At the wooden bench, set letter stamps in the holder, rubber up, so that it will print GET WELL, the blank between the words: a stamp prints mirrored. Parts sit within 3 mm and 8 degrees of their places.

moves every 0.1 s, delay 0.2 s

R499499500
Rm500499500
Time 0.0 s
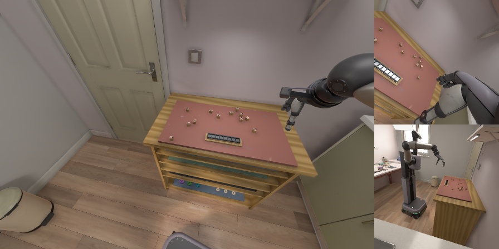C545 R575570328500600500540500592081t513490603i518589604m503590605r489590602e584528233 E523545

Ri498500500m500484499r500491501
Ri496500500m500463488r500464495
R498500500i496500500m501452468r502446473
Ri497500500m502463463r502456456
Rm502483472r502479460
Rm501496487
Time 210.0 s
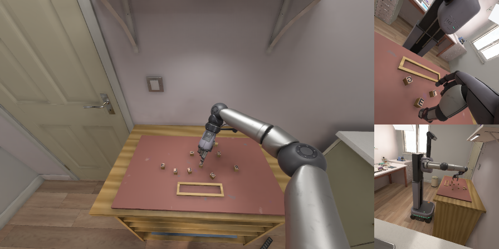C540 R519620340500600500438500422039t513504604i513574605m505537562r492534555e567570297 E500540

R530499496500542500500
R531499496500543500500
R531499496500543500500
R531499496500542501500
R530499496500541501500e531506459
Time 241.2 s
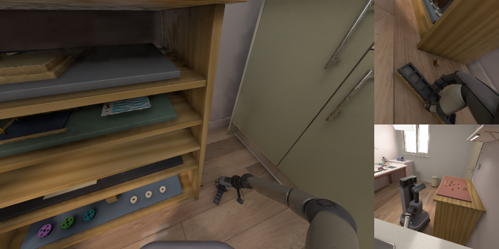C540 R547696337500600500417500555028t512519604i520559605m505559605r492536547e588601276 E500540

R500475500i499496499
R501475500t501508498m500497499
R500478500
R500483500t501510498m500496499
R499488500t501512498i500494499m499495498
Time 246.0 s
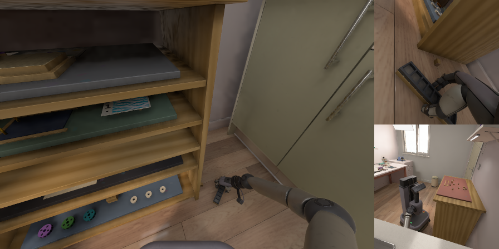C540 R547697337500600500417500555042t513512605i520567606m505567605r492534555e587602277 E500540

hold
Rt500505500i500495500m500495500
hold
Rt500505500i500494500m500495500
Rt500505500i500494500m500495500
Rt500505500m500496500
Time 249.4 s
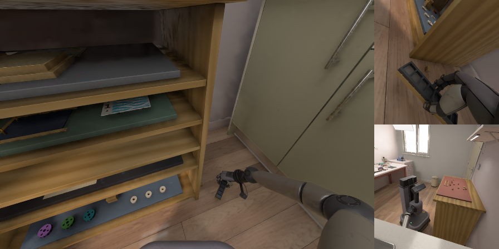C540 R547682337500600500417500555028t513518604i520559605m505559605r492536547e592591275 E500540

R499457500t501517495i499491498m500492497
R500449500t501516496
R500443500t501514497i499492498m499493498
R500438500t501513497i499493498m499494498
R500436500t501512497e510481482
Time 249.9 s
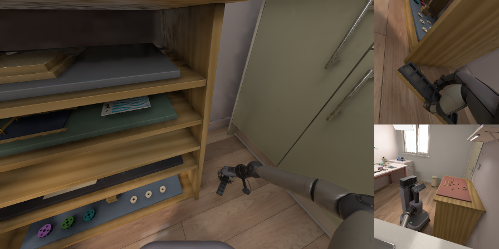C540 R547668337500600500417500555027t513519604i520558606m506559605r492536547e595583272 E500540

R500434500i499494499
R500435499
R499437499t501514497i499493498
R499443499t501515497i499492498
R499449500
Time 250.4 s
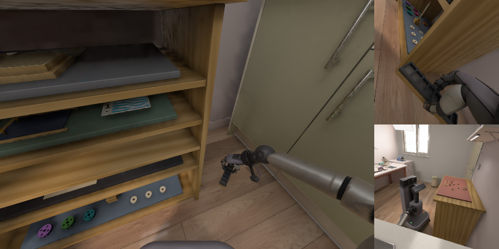C540 R547642337500600500417500555027t513519604i520559606m505559605r492536547e600574264 E500540

R500457500m500493498
R500467500
R500478500
Rt501513497i500493498m500494498
Rm500495498
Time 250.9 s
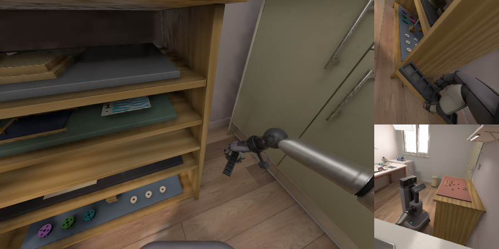C540 R547622337500600500417500555027t513519605i520558605m505559605r492536547e601570261 E500540

R499498500t501512498i500494499
Ri499494499
Rt501513497
hold
R500497500t501511498m500495499
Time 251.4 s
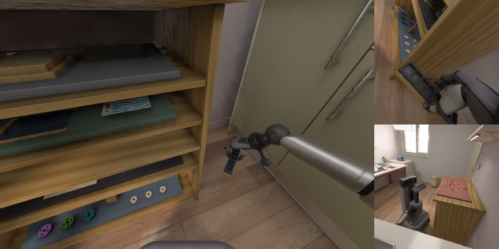C540 R547619337500600500417500555028t513519605i520558605m505559605r492536547e601569260 E500540

R500494500e500497500
R500489500e500492500
R500484500t501510498i499494499e500486500
R500479500i499495499m500496499e500482500
R499474500t501509498e500479500
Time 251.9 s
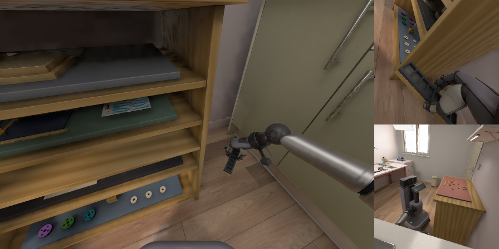C540 R547618337500600500417500555028t513519605i520558606m505559605r492536547e600569260 E500540

R499472499e500478500
R499474499t501508498r500500501e500477500
R500474499t501509498e500476500
R500475500t501510498i500495499e500475500
R500474500t501512498i500494499m500495499e500475500
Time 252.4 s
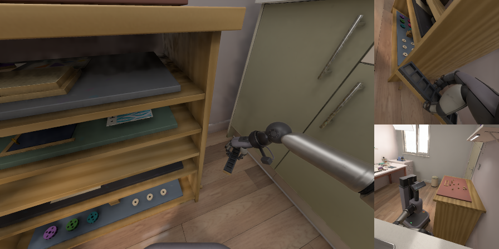C540 R547617337500600500417500555028t513518605i520559606m506559605r492536547e601569260 E500540

R500474500t501513497m499494498r500500499e500475501
R500473500i499493498e500474500
R500474500e500474500
R499473500t501511497i499494498e500474500
R499474500e500474500
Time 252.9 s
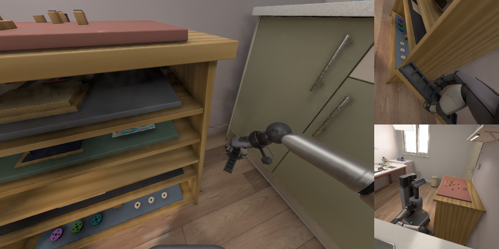C540 R547617337500600500417500555027t513519605i520559606m505559605r492536547e601569260 E500540

R499472500t501513497i499493499e500474500
R500473499t501516497i499492499m500493498e500474500
R500473499t502518495i499491498m500492497e500474500
R500474499e500474500
R499473500t501517496e500474500
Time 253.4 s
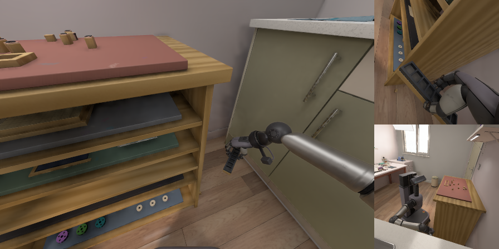C540 R547617337500600500417500555027t513519604i520559606m505559605r492536547e600569260 E500540

R499472500t501516497m500493498e500474501
R499471500t501515497i499492498e500473501
R500471500e500472500
R500472500t501514497m500494498e500472500
R499472500t500512497i500494498m500495498e500472500
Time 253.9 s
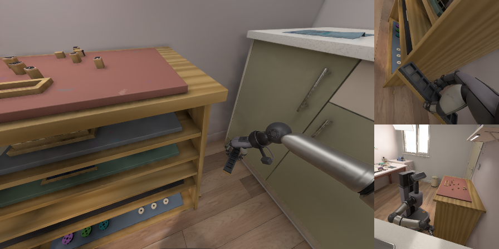C540 R547617337500600500417500555027t513519605i520558606m505559605r492536547e601569260 E500540

R499472500t500511498i500494499e500472500
R499472499t500510498i500495499m500496499e500472500
R500471499e500472500
R500470499e500472500
R499470500t501510498e500472500
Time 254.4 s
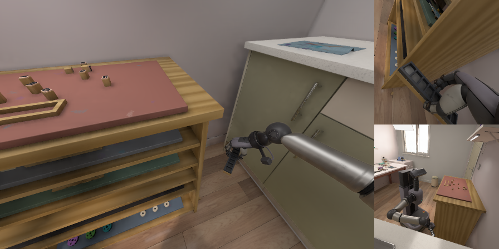C540 R547618337500600500417500555028t513518605i520558606m505559605r492536547e600569260 E500540

R499471500e500472500
R499471500e500472500
R500471500t501509498e500472500
R500472500e500472500
R499474500e500473500
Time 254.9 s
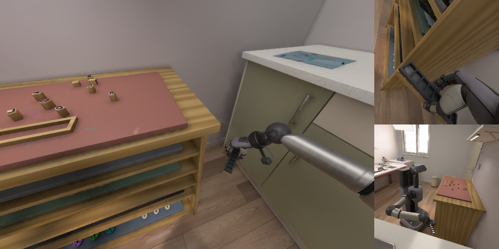C540 R547618337500600500417500555028t512519605i520559606m505559605r492536547e600569260 E500540

R499478499t501511498m500495498e500475501
R499483499t501513497i499494499m500494498e500480500
R499488499e500486500
R499493500
R499495500
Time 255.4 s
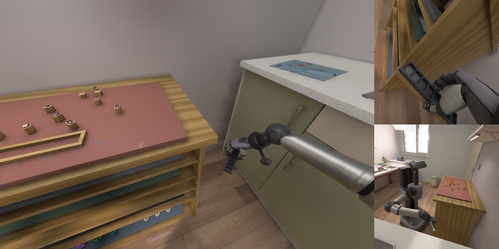C540 R547619337500600500417500555028t513518605i520558606m506559605r492536547e600569260 E500540

hold
hold
Rt502511497
hold
Rt501511498
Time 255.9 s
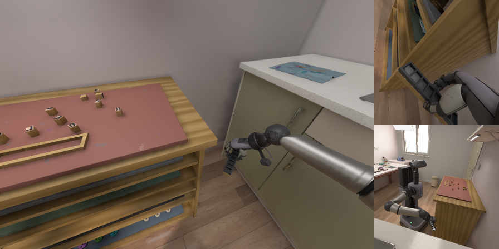C540 R547619337500600500417500555027t513519604i520559606m506559605r492536547e600569260 E500540

Rt501514497i499493498
R500495500t501516497i499492498m499493498e500497500
R500491500e500492500
R499486500t501515497e500487500
R499482499t500514497e500482500
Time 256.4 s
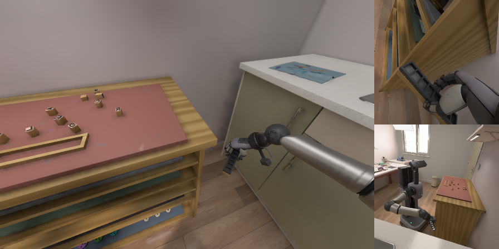C540 R547619337500600500417500555027t513519604i520559606m505559605r492536547e600570260 E500540

R499477499t500512497i500493498m500494498e500478500
R499472500t500511497i500494498m500495498e500475500
R499468500t500510498i500495499e500474500
R499467500t501512497i499495499e500473500
R499468499t501515497i499493499m500494498e500472500
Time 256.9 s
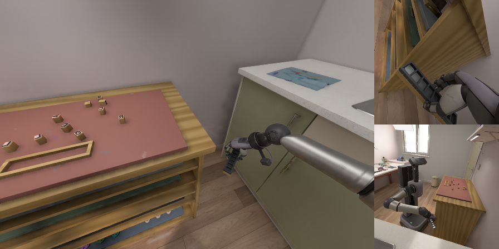C540 R547618337500600500417500555028t513518605i520558605m505558605r492536547e600570260 E500540

R500470499t501517496i499492498m500493498e500471500
R500471499e500471500
R500470500e500471500
R499470500t501516496e500471500
R499470500e500471500
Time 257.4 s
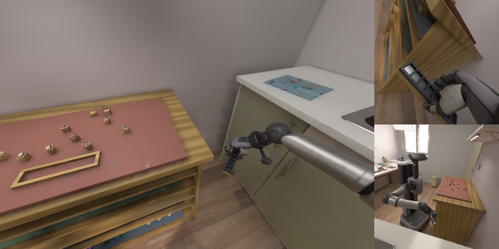C540 R547618337500600500417500555027t513519604i520558605m505559605r492536547e600570260 E500540

R499470499t501515497e500471500
R499469499e500471500
R499471499e500471500
R499471500e500471500
R499471500t501514497i499493499m500494498e500471500
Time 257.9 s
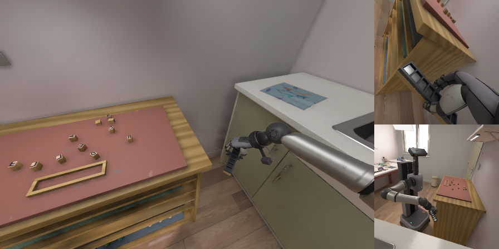C540 R547617337500600500417500555027t513519605i520558605m505559605r492536547e600570260 E500540

R499469500t501512497i499494499e500471500
R499469499m500495498e500471500
R499469499t501511498e500471500
R499470499i500495499e500471500
R499471500e500471500
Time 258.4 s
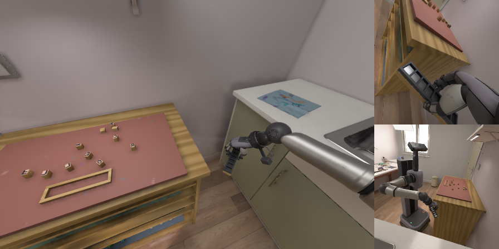C540 R547617337500600500417500555027t513519605i520558606m505559605r492536547e600570260 E500540

R499471500e500472500
R499472500e500473500
R499472500e500473500
R499472499e500473500
R499471499t501510498m500496499e500472500
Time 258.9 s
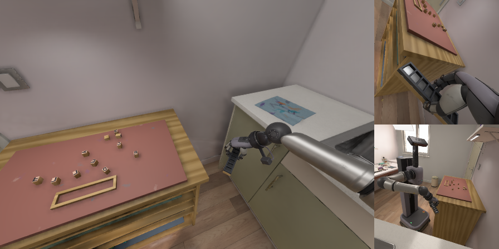C540 R547617337500600500417500555028t513518605i520558606m506559605r492536547e600570260 E500540

R499471499e500472500
R499471500e500472500
R499472500e500473500
R499473500e500474500
R499476499e500475500
